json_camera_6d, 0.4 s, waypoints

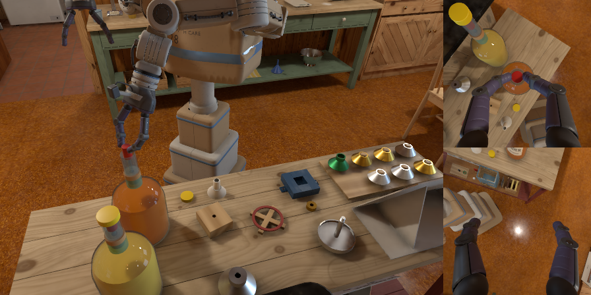R -449 -360 1029, 11 97 24, -86 21 -46, 126, tips 0 -74 146, 0 74 147. L -230 -6 739, -33 92 22, -79 -40 47, 17, tips 0 17 145, 0 -16 146. Base. Camera 1549, 1 -78 -63
{"right": {"position": [-0.449, -0.360, 1.029], "rotation": [0.493, 0.156, -0.856, -0.864, 0.208, -0.460], "gripper": 0.126, "thumb": [0.000, -0.074, 0.146], "index": [0.000, 0.074, 0.147]}, "left": {"position": [-0.230, -0.006, 0.739], "rotation": [-0.516, 0.018, -0.856, -0.789, -0.400, 0.467], "gripper": 0.017, "thumb": [0.000, 0.017, 0.145], "index": [0.000, -0.016, 0.146]}, "base": [0.000, 0.000, 0.000]}

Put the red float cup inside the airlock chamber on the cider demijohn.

{"right": {"position": [-0.449, -0.360, 1.028], "rotation": [0.494, 0.156, -0.856, -0.863, 0.206, -0.460], "gripper": 0.126, "thumb": [0.000, -0.074, 0.146], "index": [0.000, 0.074, 0.147]}, "left": {"position": [-0.230, 0.000, 0.743], "rotation": [-0.515, 0.017, -0.857, -0.789, -0.400, 0.466], "gripper": 0.002, "thumb": [0.000, 0.010, 0.143], "index": [0.000, -0.004, 0.142]}, "base": [0.000, 0.000, 0.000]}
